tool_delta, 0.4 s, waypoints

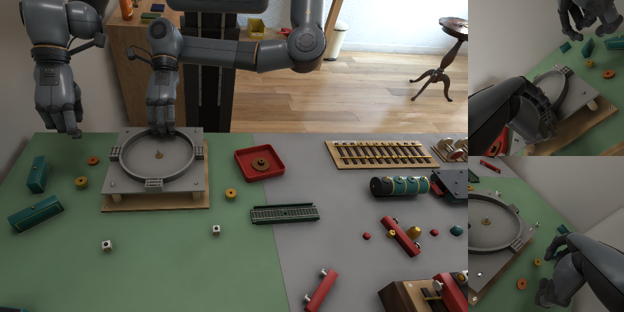R -312 399 448, 0 100 0, 19 0 -98, 20, tips 17 22 107, 26 71 109, 6 44 75, -13 40 66. L -151 439 521, 3 98 -21, -9 21 97, 25, tips 16 -22 124, 25 -65 125, 6 -64 125, -15 -69 122. Base. Camera 510, 6 71 70, 100 -9 0

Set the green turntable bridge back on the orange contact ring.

R500500500500500500499t500500500i500499500m500500500r500500499 L500500500500500500511t501502500i501492500m500492500r500496499
